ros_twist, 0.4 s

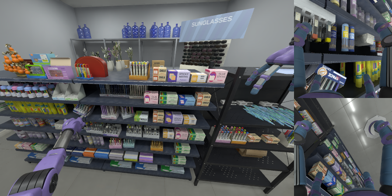R 432 -662 1404, 0 0 -100, 0 100 0, 195, tips 0 -110 179, 109 0 179, 0 109 179, -109 0 179. L 942 513 932, 76 33 -56, -64 47 -60, 195, tips 0 110 179, 110 0 179, 3 -112 177, -110 0 179. Camera 110 -15 1562, 89 -15 -43, -16 -99 0

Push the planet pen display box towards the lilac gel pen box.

right_twist: {linear: {x: 0.000, y: 0.000, z: 0.000}, angular: {x: 0.00, y: 0.00, z: 0.00}}
right_gripper: {position: 0.195}
right_thumb: {thumb_x: 0.000, thumb_y: 0.000, thumb_z: 0.000}
right_index: {index_x: 0.000, index_y: 0.000, index_z: 0.000}
right_middle: {middle_x: 0.000, middle_y: 0.000, middle_z: 0.000}
right_ring: {ring_x: 0.000, ring_y: 0.000, ring_z: 0.000}
left_twist: {linear: {x: 0.002, y: 0.006, z: -0.010}, angular: {x: -0.18, y: -0.04, z: 0.07}}
left_gripper: {position: 0.185}
left_thumb: {thumb_x: 0.000, thumb_y: 0.000, thumb_z: 0.000}
left_index: {index_x: 0.000, index_y: 0.000, index_z: 0.000}
left_middle: {middle_x: -0.008, middle_y: 0.005, middle_z: 0.000}
left_ring: {ring_x: 0.000, ring_y: 0.000, ring_z: 0.000}
